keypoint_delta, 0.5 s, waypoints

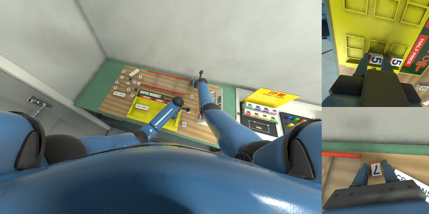R 311 806 657, 2 77 64, 100 0 -3, 42. L 104 806 323, 0 100 0, 28 0 96, 39. Base. Camera 1667, 0 90 44, 100 0 0

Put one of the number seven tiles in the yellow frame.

R500508500 L500505500498500492503500509 B500500500
